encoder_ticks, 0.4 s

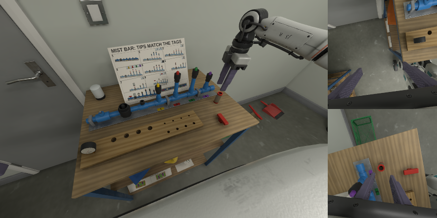R joints 99 65 -91 81 -87 97 -52, 488 -449 129, 0 1 -100, -93 37 0, 46. L joints 119 86 -95 122 105 -109 39, 320 385 190, 0 0 -100, 0 -100 0, 128. Torso joints 362. Base. Head -18 49. Camera 144 -25 468, 63 -21 -75, -31 -95 0
3170,2789,1015,2972,1056,3156,1455,46,3403,3022,968,3440,3247,809,2495,128,362,0,0,2048,1840,2603

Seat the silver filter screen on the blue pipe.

3145,2799,983,2950,1050,3105,1219,46,3403,3022,969,3439,3247,808,2495,128,361,0,0,2048,1841,2603
